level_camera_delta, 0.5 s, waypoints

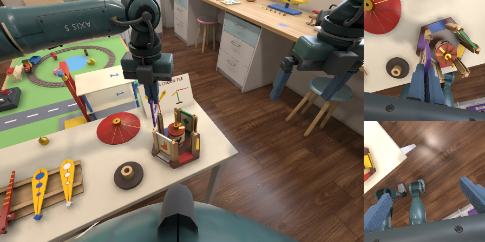R 272 246 314, -1 100 0, 100 1 2, 110. L -78 304 368, -1 100 0, 100 1 -8, 4. Base. Camera 1260, 0 73 68, 100 0 0

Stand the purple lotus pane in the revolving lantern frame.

R500500500500500499500 L500550500499500499496 B500500500
